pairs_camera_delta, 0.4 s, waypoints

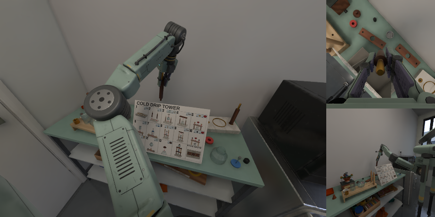R -7 -148 618, -21 56 80, 84 -31 44, 23. Base. Camera 1347, 0 -82 -58

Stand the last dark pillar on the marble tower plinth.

position x=+136 y=+50 z=+29 rotation rx=-2.7 ry=-3.1 rz=-4.7 grip=-13
